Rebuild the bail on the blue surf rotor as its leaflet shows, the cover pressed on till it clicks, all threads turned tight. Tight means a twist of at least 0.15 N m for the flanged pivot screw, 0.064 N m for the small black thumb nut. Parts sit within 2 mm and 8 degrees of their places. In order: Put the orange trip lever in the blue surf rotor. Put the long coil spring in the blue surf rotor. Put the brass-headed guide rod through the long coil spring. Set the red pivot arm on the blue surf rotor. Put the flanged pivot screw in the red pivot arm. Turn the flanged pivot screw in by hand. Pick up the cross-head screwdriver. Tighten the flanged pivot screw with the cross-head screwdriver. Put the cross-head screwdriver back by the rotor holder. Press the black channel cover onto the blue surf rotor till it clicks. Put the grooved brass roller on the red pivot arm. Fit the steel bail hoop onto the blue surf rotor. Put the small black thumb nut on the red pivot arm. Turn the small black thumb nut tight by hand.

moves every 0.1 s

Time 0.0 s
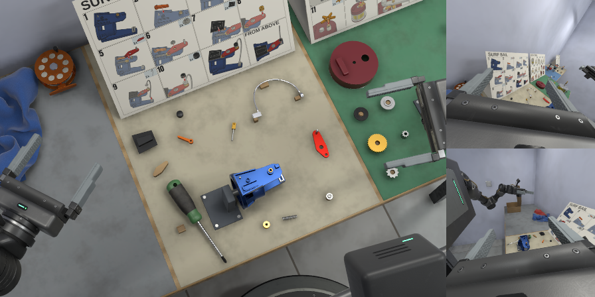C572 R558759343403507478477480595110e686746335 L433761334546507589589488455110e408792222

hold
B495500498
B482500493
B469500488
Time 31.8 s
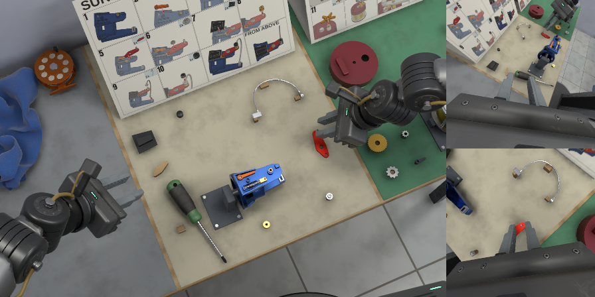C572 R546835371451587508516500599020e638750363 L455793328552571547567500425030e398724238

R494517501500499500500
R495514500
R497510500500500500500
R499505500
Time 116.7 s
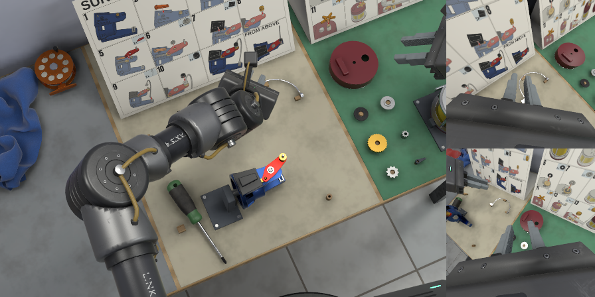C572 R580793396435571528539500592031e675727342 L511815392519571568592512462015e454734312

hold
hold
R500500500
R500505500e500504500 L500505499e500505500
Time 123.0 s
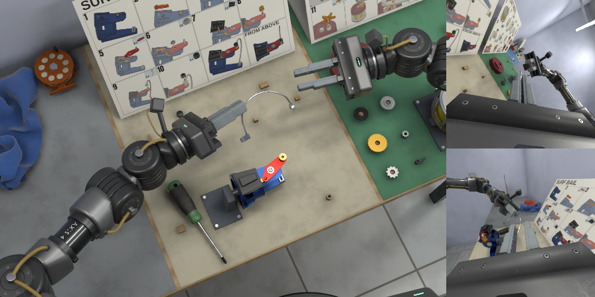C572 R530791379403510476475484595018e648761360 L505795368584500555537426444002e414775277

R508483495524488505500 L502482491520515487500
R505483494523489507500 L501483490520515487500
R502483493523489508500 L501483490520515486500
R500484493523489508500 L501484490520515486500
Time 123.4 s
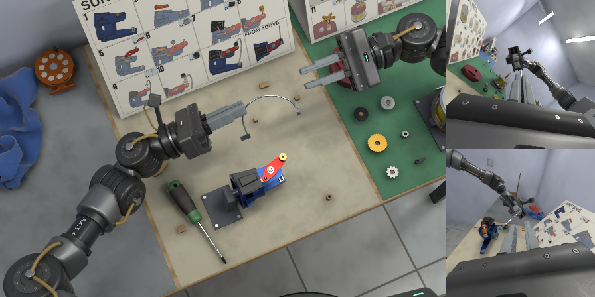C572 R532784377407510465464452580018e648755360 L505789364590472533510440421002e420786279

R497483492522488509500 L501484490519515487500
R494484490522488510500e485486505 L500483489519515487500
R491485488522488511500 L500484488519516486500
R487486486521489511500 L499486489518514487500
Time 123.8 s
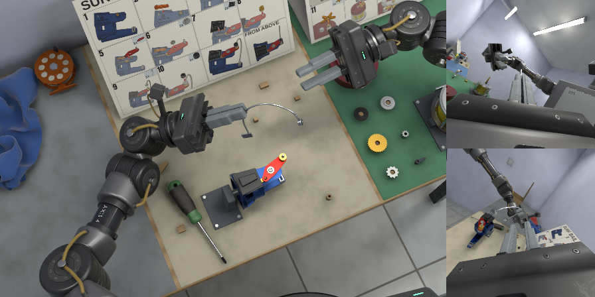C572 R529778373412510453462426556018e643750362 L505782360587452504484463409002e431797286

R483488483520489512500 L500491493512509492500
R479489482520489513500 L500495497505504496500
R478494482515491510500 L500498499
R480497484510494507500
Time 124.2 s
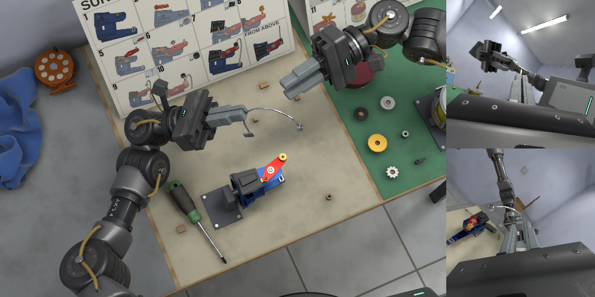C572 R521775366418510444468411531018e634748364 L505781359585447496477471407002e439802289

R488500490
hold
R500500500500500501500
hold
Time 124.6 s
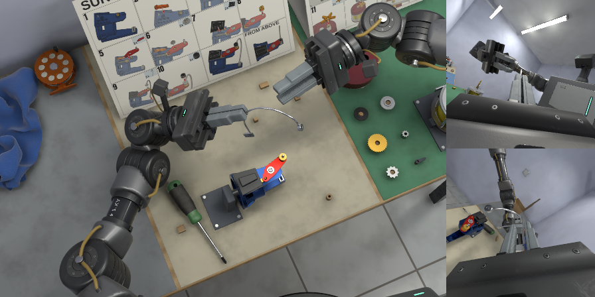C572 R519775364418509443470409529018e631748365 L505781359585447496477471407002e439802289

hold
hold
hold
R495500495
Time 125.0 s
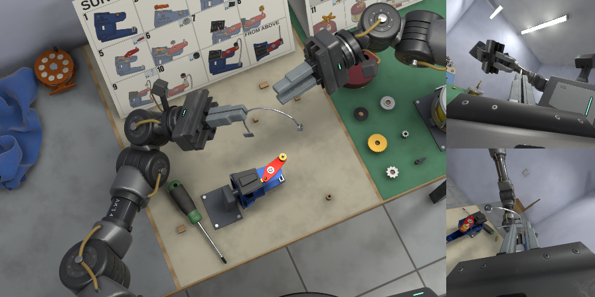C572 R519775364418509443470409529018e631748365 L505781359585447496477471407002e439802289

R489500491500501499500
R484500488499501499500
R484500488
R487501490
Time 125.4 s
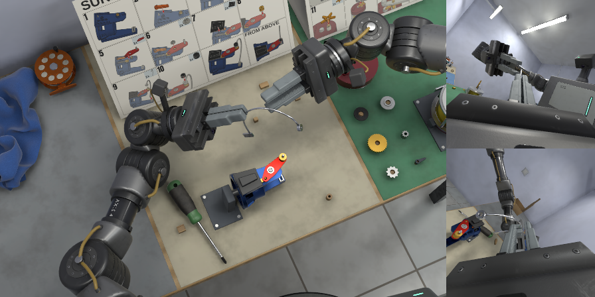C572 R513775360418509444470409530018e628747366 L505781359585447496477471407002e439802289

R491501493500501500500
R495501497
hold
hold
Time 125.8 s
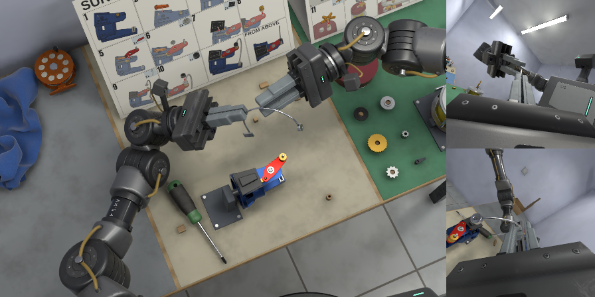C572 R511775359417509445470410530018e626747366 L505781359585447496477471407002e439802289

R500500500500500500483
hold
hold
hold
hold
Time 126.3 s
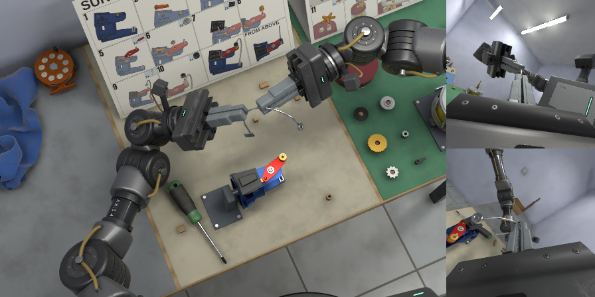C572 R511775359417509445470409530004e626747366 L505781359584447496477471407002e439803289

hold
L500500500500500501514
hold
hold
hold
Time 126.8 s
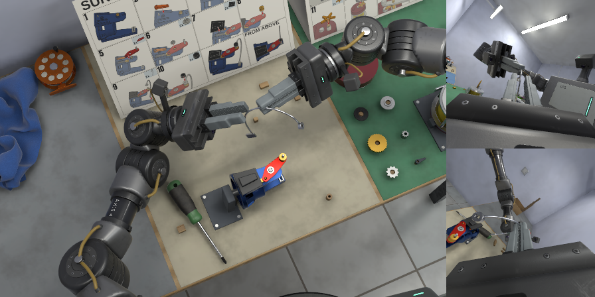C572 R511775359417509445470410530003e626747366 L505781359585447496477470407016e439802289

hold
hold
L495503500
L489507500
L482511501
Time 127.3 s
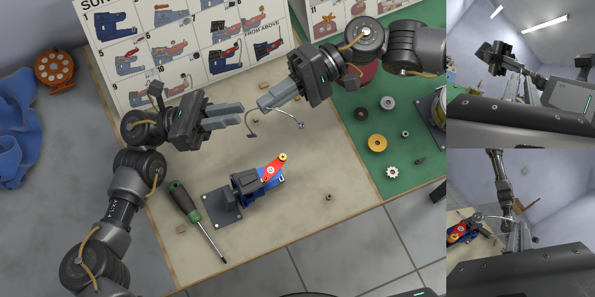C572 R511775359417509445470410530003e626747366 L502783359585447496477470407016e439803288

R500500500500500499500 L480513501500499501500
R502505504500503496500 L483513504500493507500
R504510507499507491500 L489512507500486514514
R505515508498510488500 L492511510500482519500
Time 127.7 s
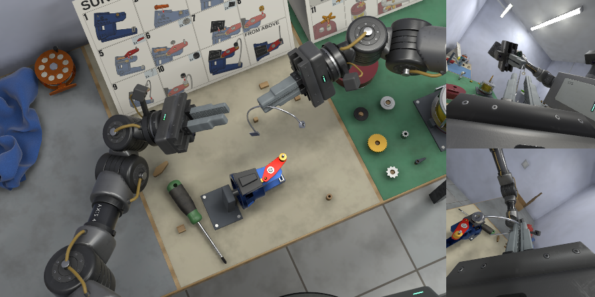C572 R512778361415515449465412533003e628745366 L497788361590458506492468406020e433799286

R505517507497511487500 L493514511498481520500
R506520507497511486500 L492516512496480521500
R506521508497511486500 L491518513494479521500
R506522506496511486500 L491518513493479521500
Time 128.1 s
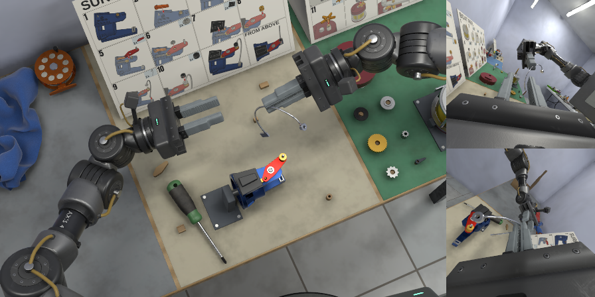C572 R514786363412529461455421543003e631740364 L493794366593485533526465410030e419781281

R506522505495511487500 L490519512492480521500e481454490
R506522505495511487500 L490519512490480520500e486457492
R506523504495511487500 L489519513489480519500e490460494
R505522503494511487500e500499500 L489519512488480518500
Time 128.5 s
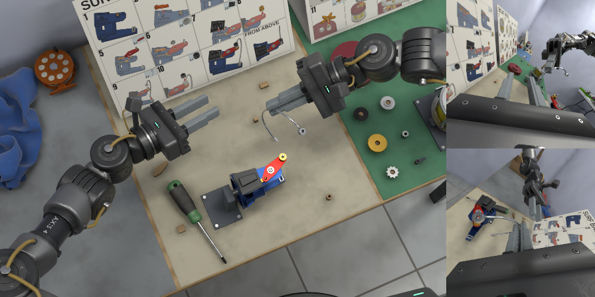C572 R517795365414542472450433555003e632738364 L489801371581514557558466426030e412764277

R505523502493511487500 L488519511487480517500
R505523502493511488500 L488520511485480516500
R505522501493511488500 L488519511484480515500
R505521500492511488500e497502501 L488519511483480514500
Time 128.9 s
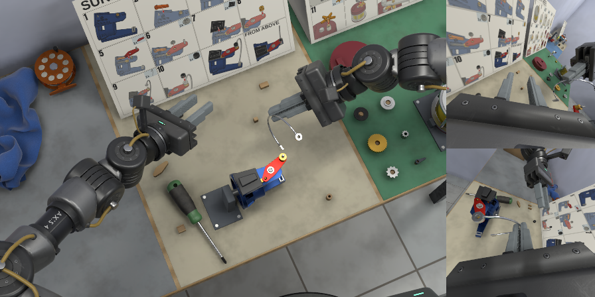C572 R519804366418554480449448569003e631738364 L485809375558542570582468452030e413753279

R505521498492511488500e499505501 L488519509483480513500
R504520496491511489500 L488519508482480512500
R503519495491511490500 L488518508481480510500
R501517493491511490500 L488517508481480509500
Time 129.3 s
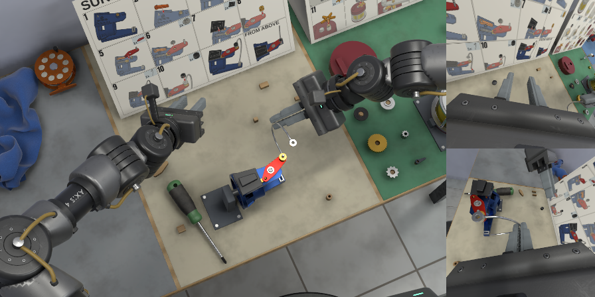C572 R520812364424563485454465582003e630740364 L480817379531565569595473483030e420743287

R500516490491511490500 L488518507480480508500e537476531
R498511488492509492500 L489517506479480506500
R498506488494507495500 L490517505479479505500
R499503492497503497500 L491517503479479504500
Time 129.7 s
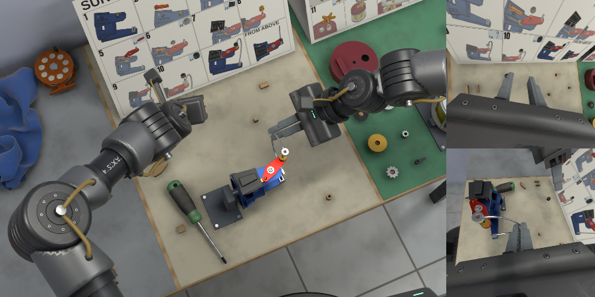C572 R519816360429569487461477589003e626739365 L475824381507584554597481516030e434736298

R499500496 L492517503478479502500
L493516503478480500500
L494516502478480499500
L495515501478480498500
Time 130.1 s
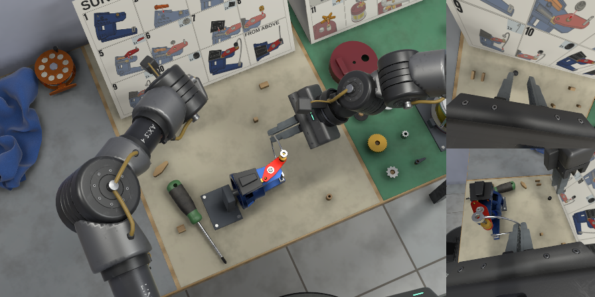C572 R519816359429569486461478589003e625739365 L472830382496596528588490546030e451738309

L496514500479480496500
L497513498480480495500
R500500500 L499510498483482495500e559530518
L501504500490489496500e542522511
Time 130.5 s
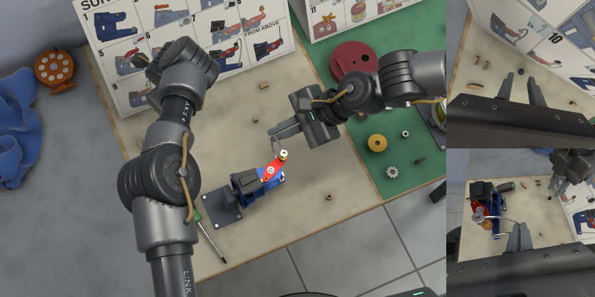C572 R519816360429569486461478589003e625738365 L471835381499600501573500568030e472748317

L501500501
hold
hold
hold
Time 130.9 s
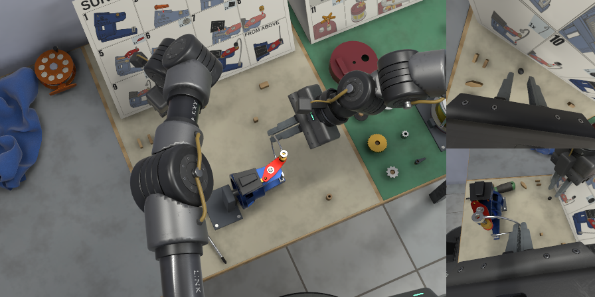C572 R519816359429569486461478589003e625738365 L471834381500600500572500569030e476751318

hold
hold
R500501500499501501500
R499502500
